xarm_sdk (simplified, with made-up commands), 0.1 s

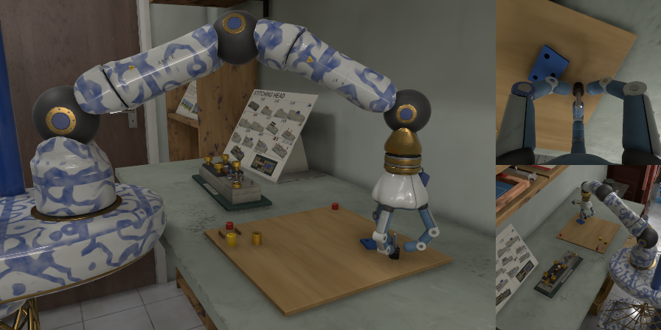R 569 -303 25, 0 0 -100, -22 -98 0, 26, tips 0 -21 133, 19 11 132, -19 11 132. Base. Camera 39 -784 351, 42 87 -24, 90 -44 -1
arm.set_servo_cartesian([568.9, -302.6, 25.1, -179.8, 0.0, -12.6])
arm.set_gripper_position(158)
arm.move_thumb(0.0, -20.6, 132.8)
arm.move_index(18.5, 10.7, 132.4)
arm.move_middle(-18.9, 10.7, 132.4)
base.move(0.0, 0.0, 0.0)

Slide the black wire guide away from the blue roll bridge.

arm.set_servo_cartesian([568.8, -302.6, 23.5, -179.9, -0.1, -12.6])
arm.set_gripper_position(114)
arm.move_thumb(0.0, -16.6, 132.8)
arm.move_index(14.5, 8.7, 132.4)
arm.move_middle(-14.9, 8.7, 132.4)
